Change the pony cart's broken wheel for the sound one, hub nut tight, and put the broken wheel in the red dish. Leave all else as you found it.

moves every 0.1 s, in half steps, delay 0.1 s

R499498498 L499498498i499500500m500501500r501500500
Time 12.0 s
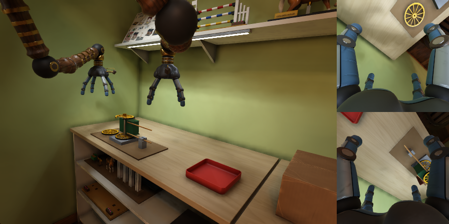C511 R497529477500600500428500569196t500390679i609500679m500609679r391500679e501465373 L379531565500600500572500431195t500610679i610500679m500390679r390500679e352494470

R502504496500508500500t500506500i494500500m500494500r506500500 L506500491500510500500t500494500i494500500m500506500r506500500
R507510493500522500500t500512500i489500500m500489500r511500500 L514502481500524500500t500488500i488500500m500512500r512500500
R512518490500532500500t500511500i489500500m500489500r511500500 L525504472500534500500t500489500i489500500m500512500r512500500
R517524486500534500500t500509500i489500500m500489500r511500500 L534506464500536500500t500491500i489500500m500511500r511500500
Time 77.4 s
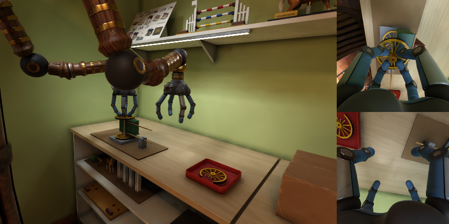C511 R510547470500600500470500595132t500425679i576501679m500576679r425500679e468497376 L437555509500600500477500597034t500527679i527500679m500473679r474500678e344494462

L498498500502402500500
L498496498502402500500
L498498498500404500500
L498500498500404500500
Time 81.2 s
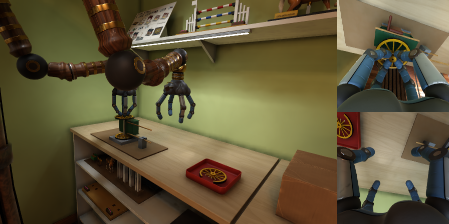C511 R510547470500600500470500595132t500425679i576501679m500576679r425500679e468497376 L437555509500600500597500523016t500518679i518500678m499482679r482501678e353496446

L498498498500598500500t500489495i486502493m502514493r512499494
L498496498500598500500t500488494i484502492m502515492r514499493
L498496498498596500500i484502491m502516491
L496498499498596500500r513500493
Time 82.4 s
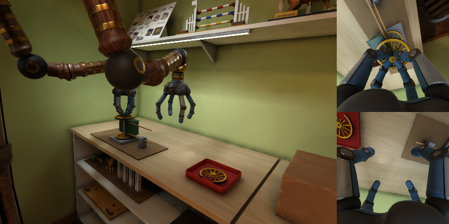C511 R510547470500600500470500595132t500425679i576501679m500576679r425500679e468497376 L437555509500600500458500409016t500517679i518500679m499482679r482500678e349496453

L496498499500596500500
L498496498500596500500
L498498498500596500500
L498498498500596500500
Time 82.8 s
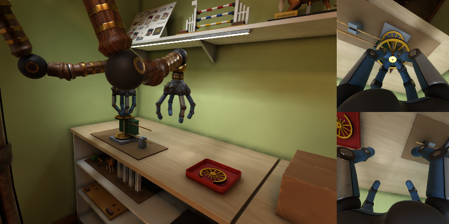C511 R510547470500600500470500595132t500425679i576501679m500576679r425500679e468497376 L437555509500600500408500462016t500517679i518500679m499482679r482500678e348495455

L498496498500596500500
L498498498498596500500
L498498498498596500500
L496498499500598500500
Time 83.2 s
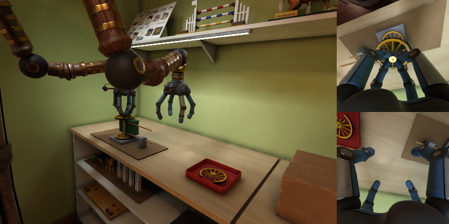C511 R510547470500600500470500595132t500425679i576501679m500576679r425500679e468497376 L437555509500600500406500534016t500517679i518500679m499482679r482500678e346495458

L496498499500598498500
L498498498500596498500
L498498498500596500500
L498498498500596500500
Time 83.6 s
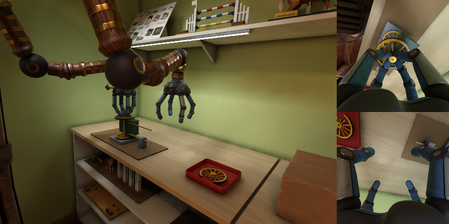C511 R510547470500600500470500595132t500425679i576501679m500576679r425500679e468497376 L437555509500600500455500589016t500517679i518500679m499482679r482500678e345494460

L496498499500598500500
L496498499500598500500t500489494i486503492m502514493r511501494
L497498497500578498500t500495498i493501497m501506497r505500498
L498498498500548498500t500501500i501500500m500499500r500499500
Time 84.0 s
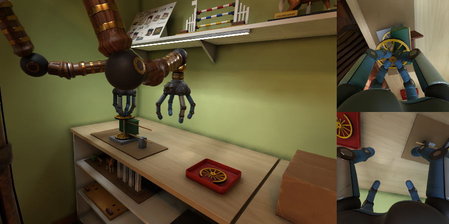C511 R510547470500600500470500595132t500425679i576501679m500576679r425500679e468497376 L437555509500600500526500597016t500517679i518500679m499482679r482500678e343493464

L498498498500522500500r499500500
Lt500501500i502500500m500498500r498500500
L498498498500502500500t500502499i502500499m500498499r498500499
Lt500504499i504500499m500496499r496500499
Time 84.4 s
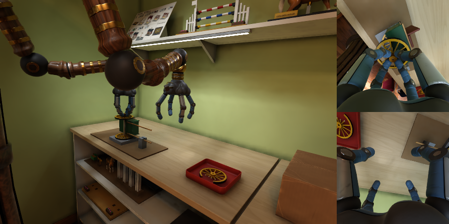C511 R510547470500600500470500595132t500425679i576501679m500576679r425500679e468497376 L437555509500600500541500591020t500520680i520500679m499480679r480501679e342493465

Lt500508499i507500500m500493500r493500500
hold
Lt500504500m501496501
L498498498500498500500
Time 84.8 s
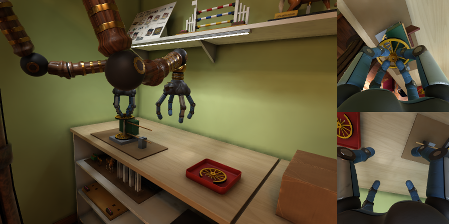C511 R510547470500600500470500595132t500425679i576501679m500576679r425500679e468497376 L437555509500600500541500591034t500527679i526500679m499474679r474500678e342493465

L498498498500468500500
L496498499500428500500
L496500499500406500500
L498498498500400500500
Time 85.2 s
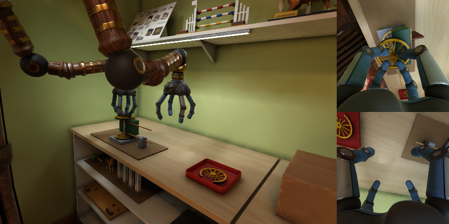C511 R510547470500600500470500595132t500425679i576501679m500576679r425500679e468497376 L437555509500600500506500600035t500528679i527500679m500473679r473501679e343494464

L498498498500400500500
L498500498500402500500
L498500498500404500500
L498498498502404500500
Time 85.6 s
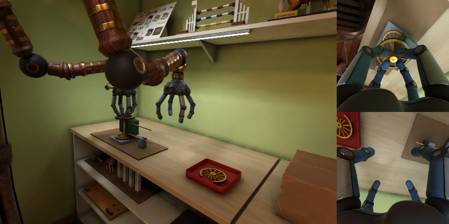C511 R510547470500600500470500595132t500425679i576501679m500576679r425500679e468497376 L437555509500600499435501576035t500528679i527500679m500473679r473501679e345494460

L496498499502404502500
L496498499500406500500
L498498498500406500500
L498498498500404500500
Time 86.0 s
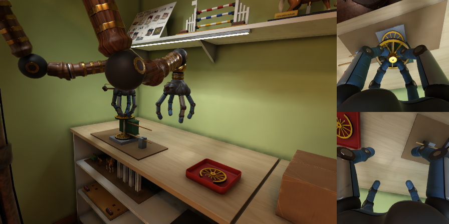C511 R510547470500600500470500595132t500425679i576501679m500576679r425500679e468497376 L437555509500600500401500513035t500528679i527500679m500473679r473501679e346495457

L498498498500404500500
L498498498500404500500
L498500500500404500500
L498500500500406500500
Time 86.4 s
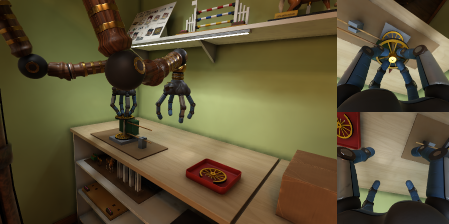C511 R510547470500600500470500595132t500425679i576501679m500576679r425500679e468497376 L437555509500600500418499442035t500528679i527500679m500473679r473501679e348495455

L498498498500406500500
L498496498502404500500
L498498498502404500500
L498498498500404500500
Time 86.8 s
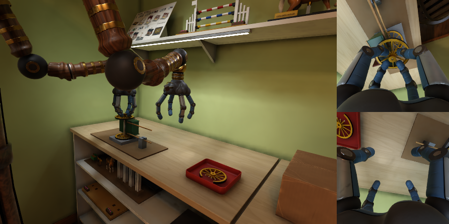C511 R510547470500600500470500595132t500425679i576501679m500576679r425500679e468497376 L437555509500600500478500402035t500528679i527500679m500473679r473501679e350495452

L496498499500404500500
L496498499500406500500
L498500498502406500500
L498500498502404500500
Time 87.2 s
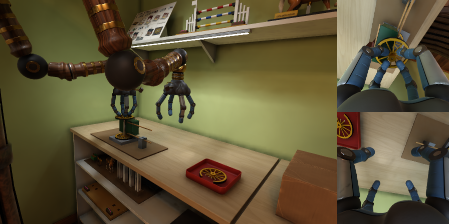C511 R510547470500600500470500595132t500425679i576501679m500576679r425500679e468497376 L437555509500600500549500413035t500528679i527500679m500473679r473501679e351496450

L498498498500404500500
L498498498500404500500
L498498498500404500500
L498498498500404500500
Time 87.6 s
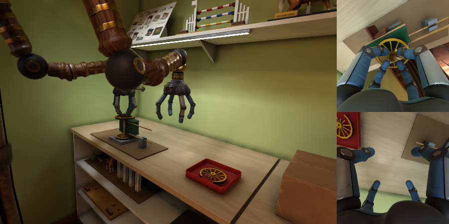C511 R510547470500600500470500595132t500425679i576501679m500576679r425500679e468497376 L437555509500600500595500470035t500528679i527500679m500473679r473501679e352496448

L498498498502414500500t500496500i496500500m500505500r504499500
L498498498502438500500t500490500i490500500m500510500r509499500
L496498499500456500500i491500500m500508500
L496498499500462500500t500497498i494500497m500506497r506500497
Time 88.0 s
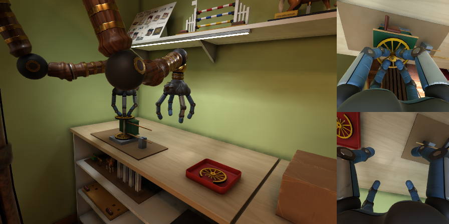C511 R510547470500600500470500595132t500425679i576501679m500576679r425500679e468497376 L437555509500600500597500526023t500522679i522500679m500479679r478500679e353496447

L498500498500468500500t500494496i490500494m500510494r510500495
L498500498500484500500t500490494i485500491m500514491r513500492
L498498498500496500500m500513493
Lt500494497i490500495m500508496r507501496
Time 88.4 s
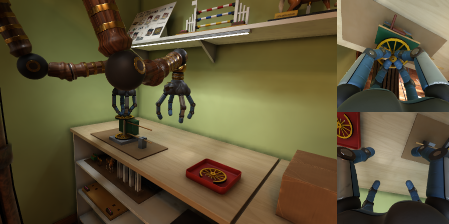C511 R510547470500600500470500595132t500425679i576501679m500576679r425500679e468497376 L437555509500600500590500544017t500519678i519500678m500483677r483500677e354496446

Li491501495m500507497r506501497
L498496498500516500500
L498496498500554500500
L498498500500584500500i490502495m501508496r508500496
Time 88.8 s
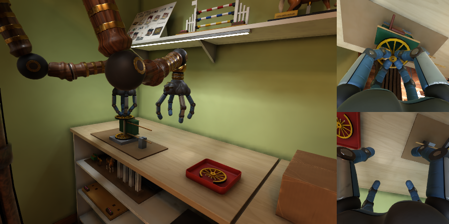C511 R510547470500600500470500595132t500425679i576501679m500576679r425500679e468497376 L437555509500600500594501534017t500520678i519499678m499483677r482500677e354496446

L496498501500596500500t500492496i488502494m502510495r510499495
L496496499500598498500t500491496i486502493m502512494r511499494
L498496498500596498500
L498498498500596500500t500491495r511500494
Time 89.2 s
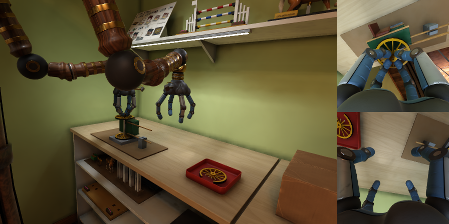C511 R510547470500600500470500595132t500425679i576501679m500576679r425500679e468497376 L437555509500600500593500462017t500519678i519500678m500483677r483500677e352496448

L498498498500596500500
L498498498500596500500
L498498498500596500500
L498498498498596500500
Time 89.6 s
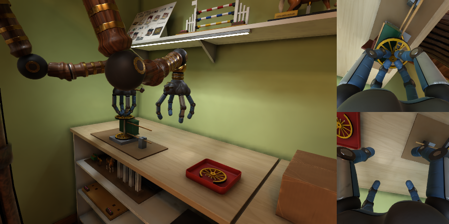C511 R510547470500600500470500595132t500425679i576501679m500576679r425500679e468497376 L437555509500600500543501410017t500519678i519500678m500483678r483500677e351496450

L496498499498598500500
L496498499500598498500
L498498498500596498500
L497498497500596500500
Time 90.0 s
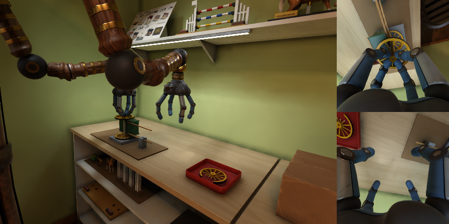C511 R510547470500600500470500595132t500425679i576501679m500576679r425500679e468497376 L437555509500600500470500405017t500519678i519500678m500483678r483500677e350496452

L497498497500596500500e495496522
L496498499498596500500i486503492
L496500501498596500500
L498498498500596500500
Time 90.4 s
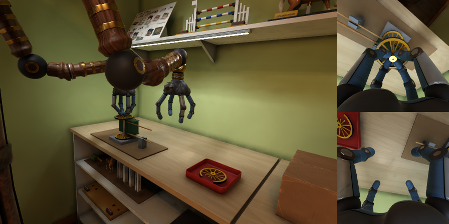C511 R510547470500600500470500595132t500425679i576501679m500576679r425500679e468497376 L437555509500600500413500450017t500519678i519500678m500483677r483500677e348495455

L498498498500596500500
R497498497 L498498498500596500500
L498498498500598500500
L496498499500598500500
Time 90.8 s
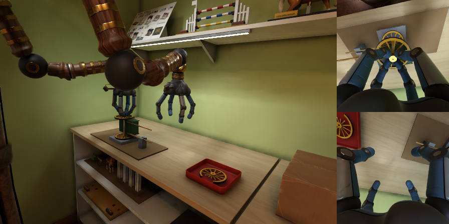C511 R510547470500600500470500595132t500425679i576501679m500576679r425500679e468497376 L437555509500600500402500522017t500519678i519500678m500483677r483500677e346495457

L496498499500596500500
L498498498500596500500
L498498498500596500500
L496498499500596500500i487503493m503511494
